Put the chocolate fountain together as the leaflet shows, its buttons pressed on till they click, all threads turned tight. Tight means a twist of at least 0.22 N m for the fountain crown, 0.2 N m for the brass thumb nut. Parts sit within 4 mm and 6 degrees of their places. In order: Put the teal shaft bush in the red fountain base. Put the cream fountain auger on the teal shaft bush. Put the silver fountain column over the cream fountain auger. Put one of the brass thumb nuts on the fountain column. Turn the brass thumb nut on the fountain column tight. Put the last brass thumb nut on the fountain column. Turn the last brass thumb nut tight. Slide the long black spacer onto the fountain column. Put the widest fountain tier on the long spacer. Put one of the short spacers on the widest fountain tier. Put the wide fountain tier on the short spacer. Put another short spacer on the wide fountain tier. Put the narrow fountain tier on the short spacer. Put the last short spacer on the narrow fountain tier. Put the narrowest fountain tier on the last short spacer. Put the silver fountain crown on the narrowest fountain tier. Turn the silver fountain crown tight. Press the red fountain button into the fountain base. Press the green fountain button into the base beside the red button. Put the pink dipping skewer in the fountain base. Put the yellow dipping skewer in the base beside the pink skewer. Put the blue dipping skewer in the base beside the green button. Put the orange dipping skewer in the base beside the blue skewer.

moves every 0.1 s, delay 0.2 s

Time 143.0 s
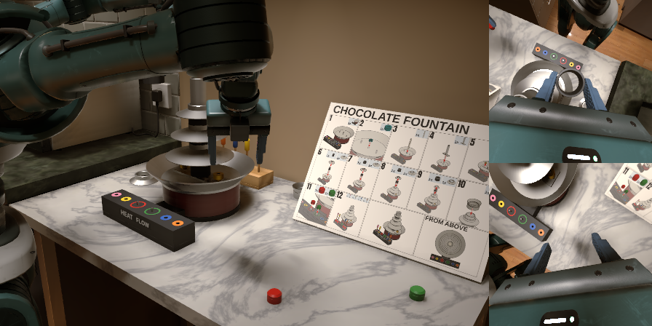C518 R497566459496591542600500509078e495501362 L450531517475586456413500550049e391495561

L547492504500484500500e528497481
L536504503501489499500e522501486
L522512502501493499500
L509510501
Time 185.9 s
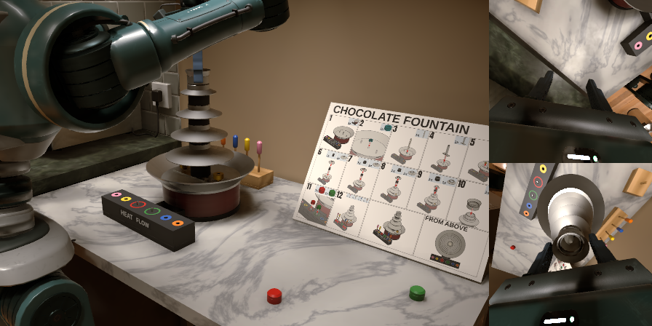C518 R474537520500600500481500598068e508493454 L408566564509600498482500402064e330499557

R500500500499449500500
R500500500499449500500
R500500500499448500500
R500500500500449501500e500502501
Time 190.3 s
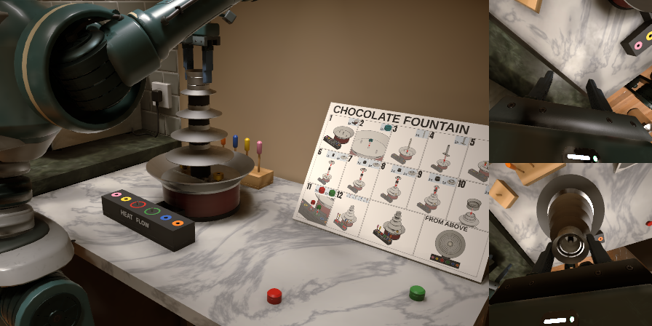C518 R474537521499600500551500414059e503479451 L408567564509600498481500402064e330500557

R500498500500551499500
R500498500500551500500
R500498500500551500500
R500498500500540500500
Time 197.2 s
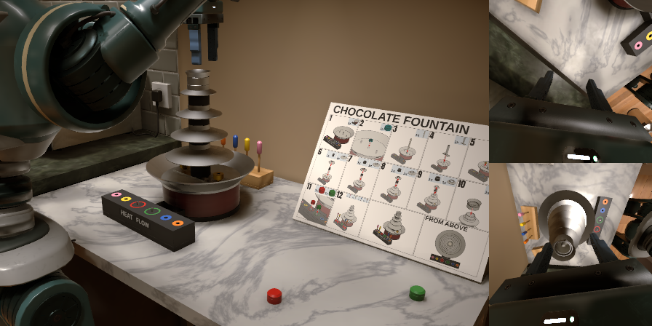C518 R481525507501600500464500407072e505470435 L408567564509600498481500402064e330499557

R518524458499498499500e517512460
R517527460e516516462
R515530462500499500500e514519463
R514532463
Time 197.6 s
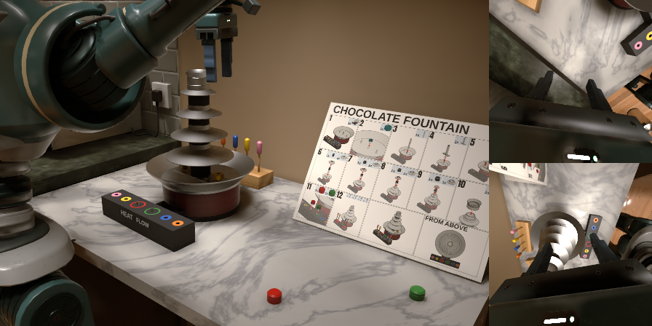C518 R489533490503600499466500406072e510473421 L408567564509600498482500402064e330499557

R513533463500499501500
R512534464
R512535465500499501500
R512535466500499501500e506540462
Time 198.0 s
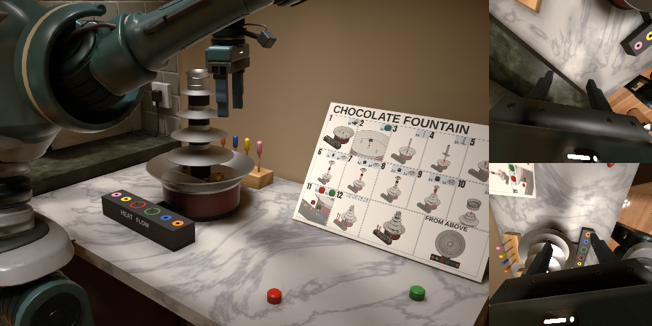C518 R495550472502600500467501406072e517486400 L408567564509600498482500402064e330500557

R512535465499499501500e502543463
R513536465499498501500e496542462
R513536465e490542460
R513535465500499500500
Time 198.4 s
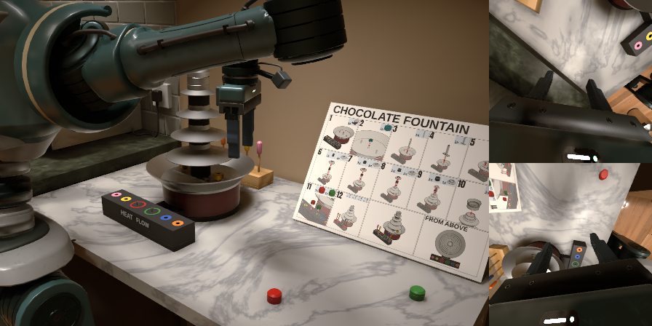C518 R501566456500600500469500405072e517504383 L409567564509600498482500402064e330499557

R513535465500498500500
R513535465
R513535465499498499500
R513535465499498499500e474514470
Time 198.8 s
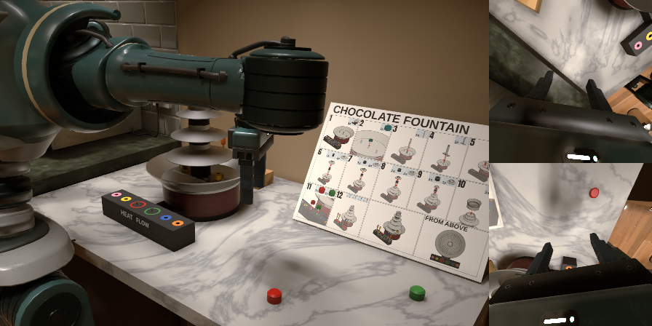C518 R506581441499600501472500404072e508519365 L408567564509600498482500402064e330499557

R513534466500498500500e475506475
R513532467
R511527473500499500500
R508521480e491496492
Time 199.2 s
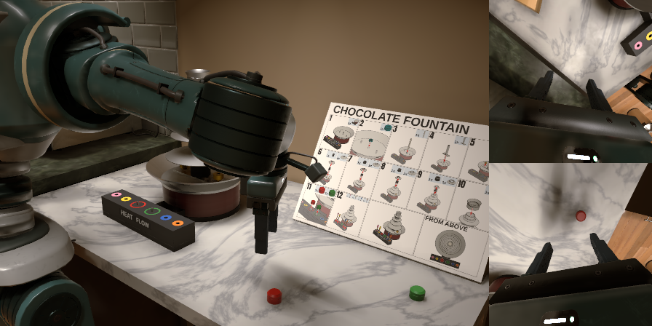C518 R512597425500600500474500403072e497523354 L408566564509600498482500402064e330499557

R505512487500499500500e496494497
R502505495e499496499
hold
hold
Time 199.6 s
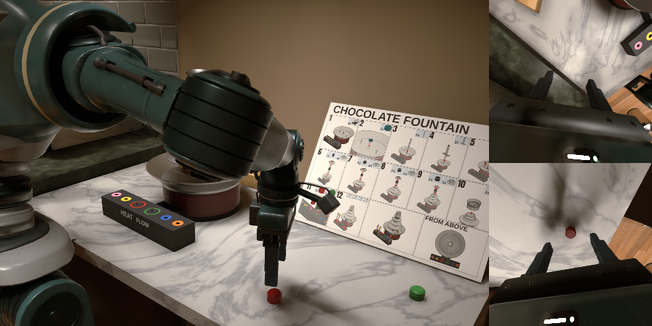C518 R515603419499600500476500403072e494521352 L408567564509600498482500402064e330499557

hold
hold
R500508500499500499463
R499518500
R499522500
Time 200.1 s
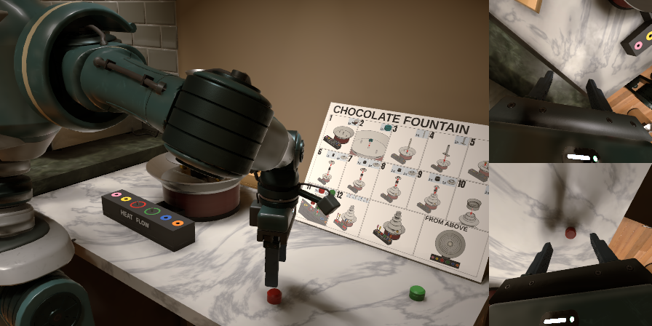C518 R515604420500600500476500403072e495521352 L408567564509600498481500402064e330499557

R500521500e514494511
R500519500e512494510
R500515500e509499509
R501508500
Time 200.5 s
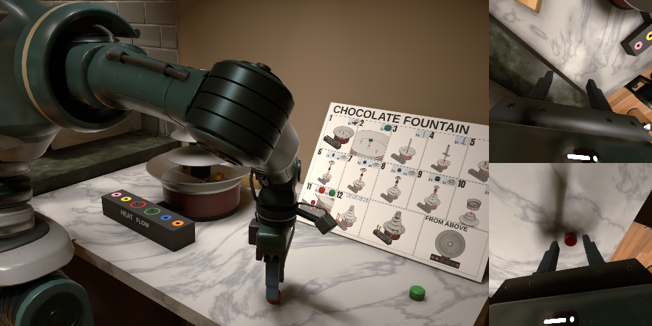C518 R514614420500600500476500403036e500519357 L408567564509600498481500402064e330499557

R500502500
hold
hold
R500500500500500500465
hold
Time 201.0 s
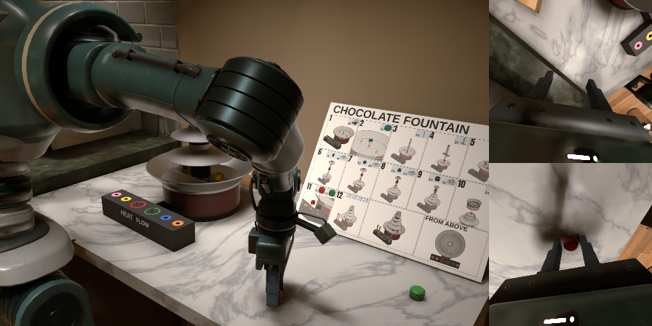C518 R514616420500600500475500403035e501519358 L408567564509600498481500402064e330499557

hold
hold
R500498501
R498486504500499499500
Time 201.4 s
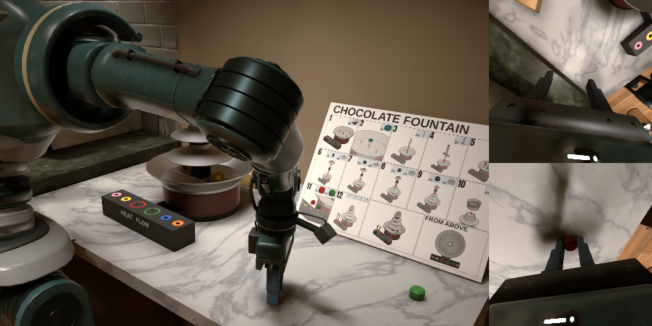C518 R514616420500600500475500403025e501519358 L408567564509600498482500402064e330499557

R495474509
R488472523500497500500
R482474536500495500500
R478478542500495500500
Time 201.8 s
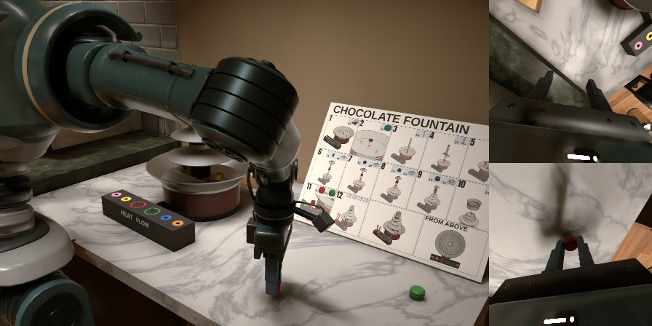C518 R513608423501600500477500403025e501519358 L408566563509600498482500402064e330499557

R475482543500495500500
R473486543500496501500
R471488543500497501500
R467491540500496501500e526496554
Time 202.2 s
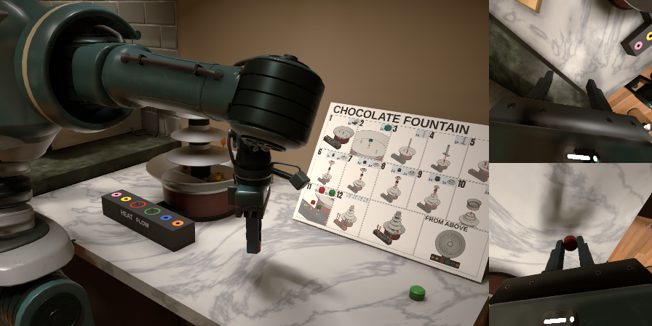C518 R502599441501600500485500401025e514519374 L408567564509600498482500402064e330499557

R463492538501494501500
R460492534501493501500
R457494530500493501500
R454496526500492500500
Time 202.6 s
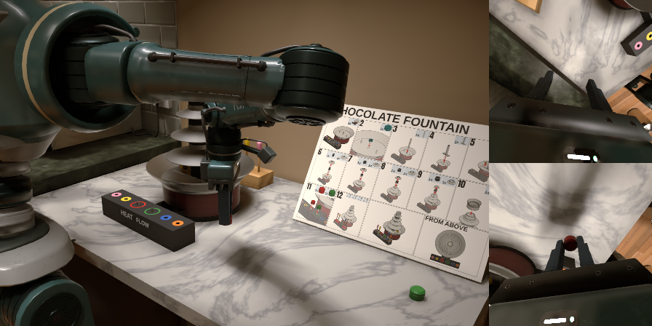C518 R487595459500600500492500400025e523518399 L408567564509600498481500402064e330499557

R453496524501491500500e499502564
R453497524501491500500e493502565
R453499525500491500500e486504567
R454501528500490500500
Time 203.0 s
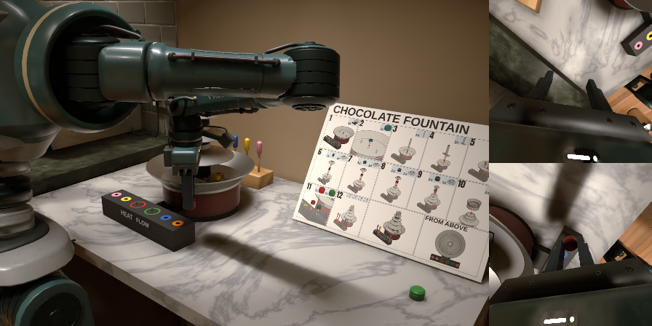C518 R467593470500600500505500400025e523520428 L408567564509600498482500402064e330499557

R457503531500490500500
R462505534501491500500
R469508533501491500500
R479512526500493501500
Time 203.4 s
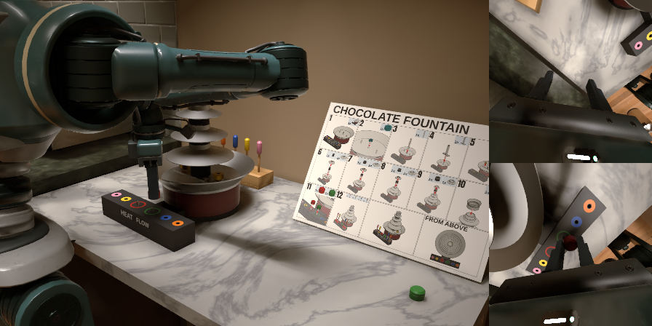C518 R447593483501600499519499402025e512524454 L408567564509600498482500402064e330500557

R489514516500496501500e486507515
R496509507
R499502502501500500500
hold
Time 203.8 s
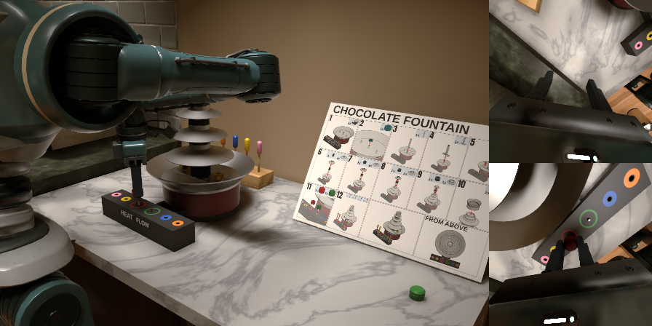C518 R439598493500600499527499404025e506527463 L409566564509600498481500402064e330499557

hold
R501501499
R502502498
R501504498
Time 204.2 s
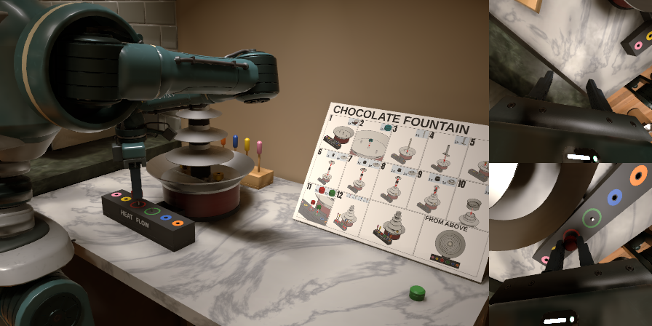C518 R439599493500600500527500404025e506527463 L408567564509600498481500402064e330499557

R500506499
R500506500
R500506500
hold
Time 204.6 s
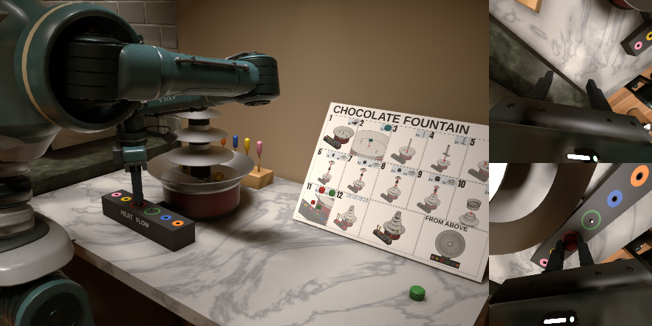C518 R440601492501600500527500404025e506528462 L408567564509600498482500402064e330499557

hold
hold
R501505500
R501509500
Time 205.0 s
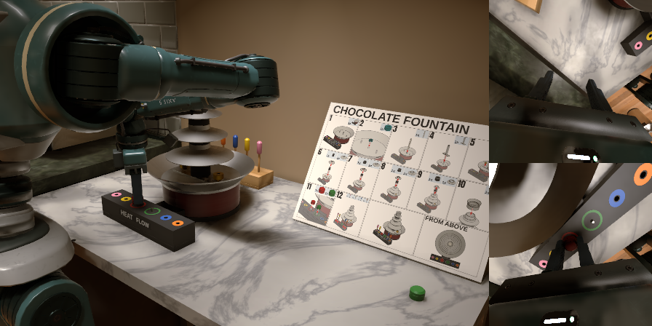C518 R439602492500600500527500404025e506529462 L408567564509600498482500402064e330499557

R501510500
R501511500
R501512499
hold
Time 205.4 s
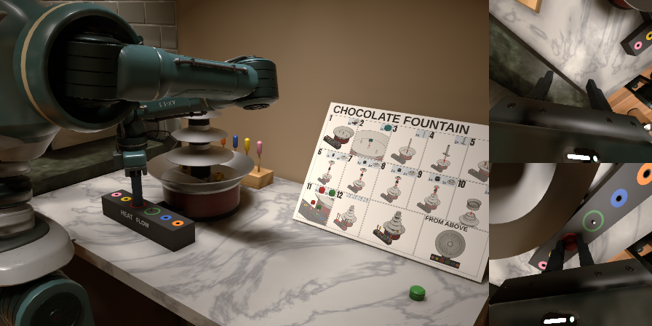C518 R439603492500600500527500404025e506529462 L408566563509600498482500402064e330499557

hold
hold
R501504499
R501500499
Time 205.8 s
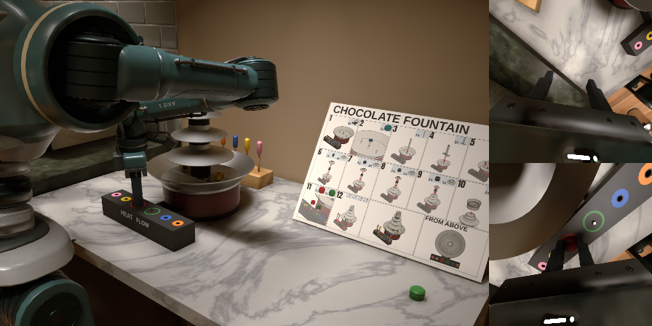C518 R439604492500600501527501404025e506530462 L408567563509600498482500402064e330499557

R501499499
hold
hold
hold
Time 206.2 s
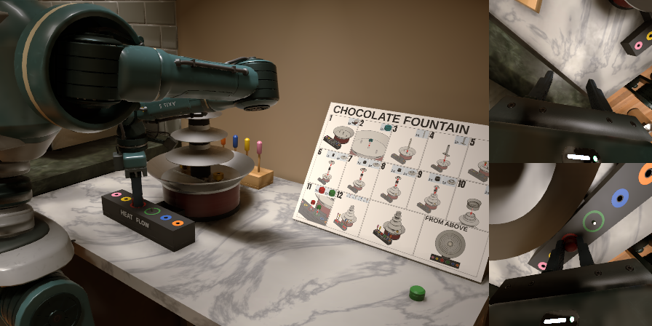C518 R439604492500600501527501404025e506530462 L408566564509600498482500402064e330499557

R501498499499500500521
hold
R501498500
hold
hold
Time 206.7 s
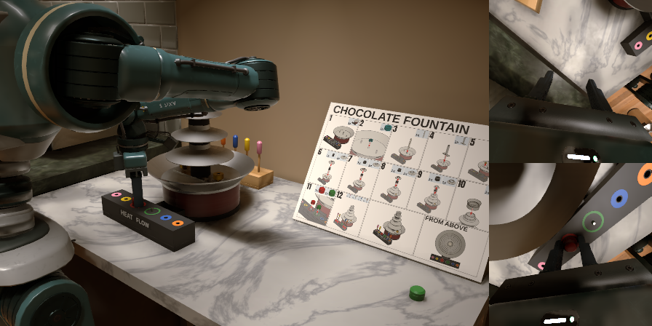C518 R440603492500600500527500404039e506530462 L409566564509600498481500402064e330499557

hold
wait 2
R500498499
R502486497
R505473493500499501500
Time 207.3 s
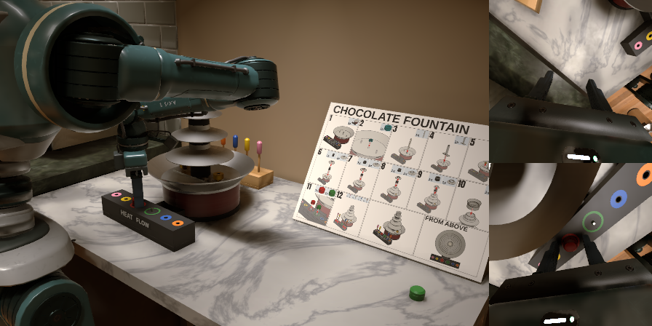C518 R440603492500600500527500404046e506529462 L408567564509600498482500402064e330499557

R514468482499496502500e520476479
R525470472499494503500
R533475469499493503500
R539480470499493502500
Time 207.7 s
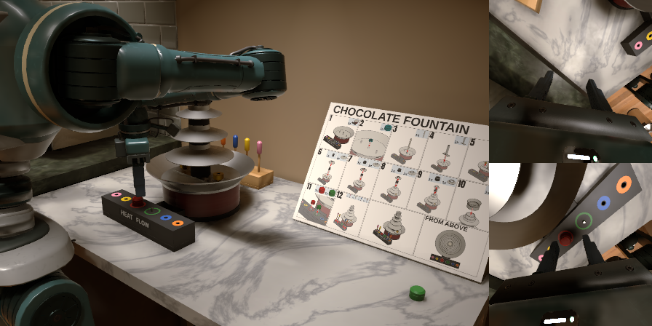C518 R444592487498600499531500405046e514521452 L408567564509600498482500402064e330499557

R544485473499493501500
R547491476499494500500
R549496480500494498500
R550500482500494498500e504496442
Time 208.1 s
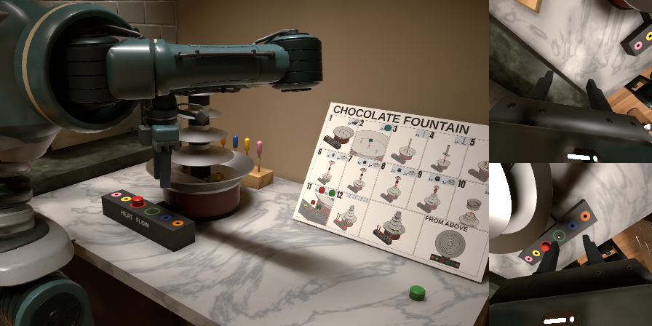C518 R459584475495600499540501408046e522516432 L408567564509600498481500402064e330499557

R552503483500494498500e499498445
R551505483501494497500e495499450
R551506483501494497500
R550507482500494498500
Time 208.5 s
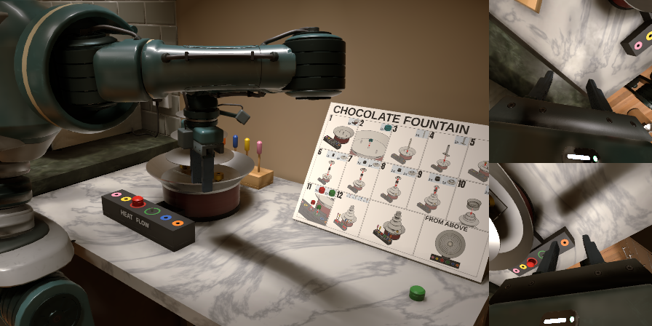C518 R485584466498600499549500413046e523515400 L408566564509600498482500402064e330499557

R550508481500495499500
R549508480501495499500
R549508479501494498500
R548509479500494498500
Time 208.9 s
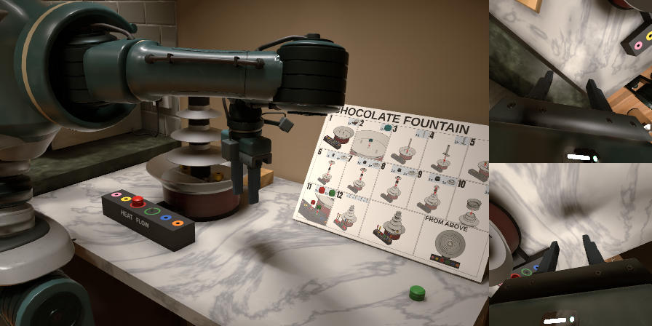C518 R507587458500600501556500417046e518516383 L408567564509600498481500402064e330499557

R548510478500494499500
R548510477500494500500
R547510477500495500500
R546510477500495500500
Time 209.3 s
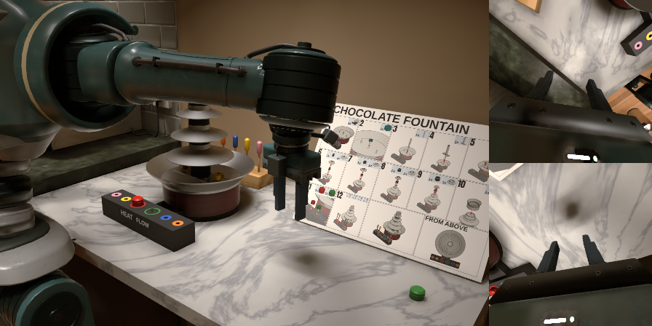C518 R529591448502600502563500422046e514518374 L408567564509600498482500402064e330499557

R547511477500495499500
R546511476500496500500
R546511476500496500500
R546511476499497500500
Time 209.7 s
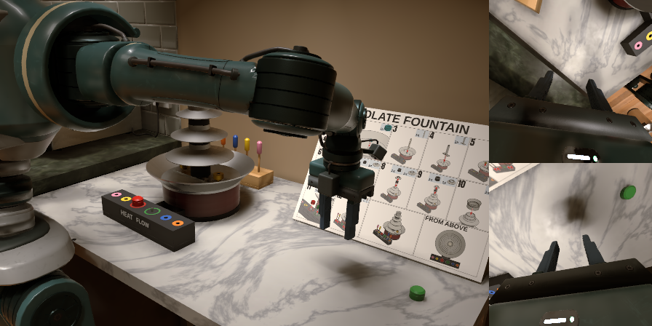C518 R547595439502600502568500426046e513518373 L408567564509600498482500402064e330499557

R545510477499498500500e508500516 Le500501500
R541510479499498500500
R533507483
R522506487499499500500
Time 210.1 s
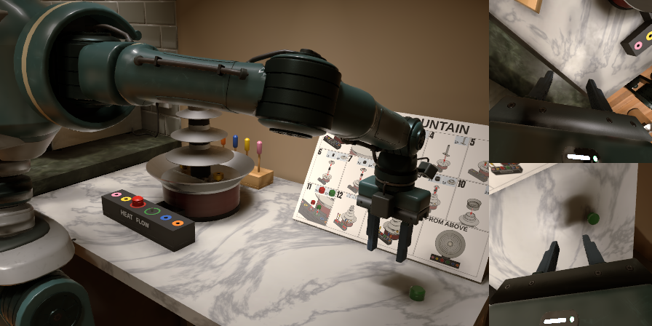C518 R567600428500600501571500429046e516519378 L409566564509600498481500402064e330499557

R511503494
R503501499
hold
hold
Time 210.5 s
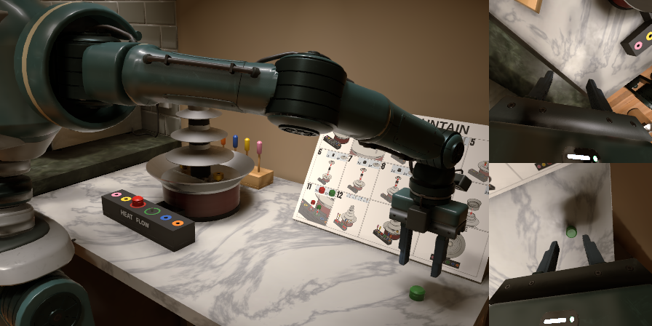C518 R578603422500600500572500431046e519520384 L409567564509600498481500402064e330499557

R501509499500501500489
R502518499
R501522500
R501522500
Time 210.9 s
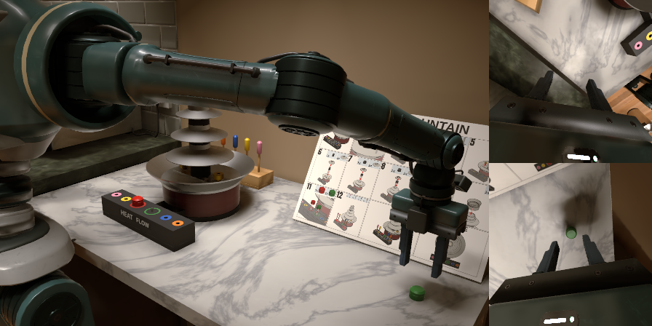C518 R578605422500600500571500430040e519521385 L408567564509600498482500402064e330499557

R500520500
R500515500
R500508500
hold
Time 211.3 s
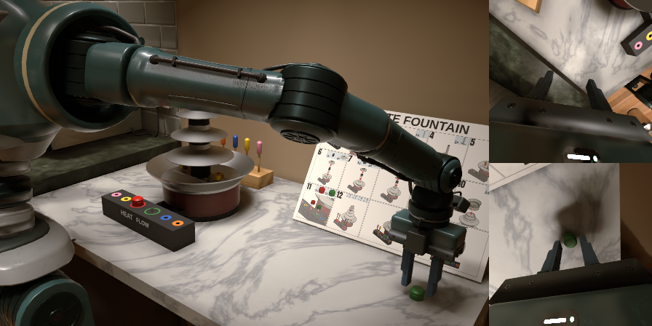C518 R578615422500600500571500430035e520525389 L408567564509600498482500402064e330499557

hold
R500500500500500501465
hold
hold
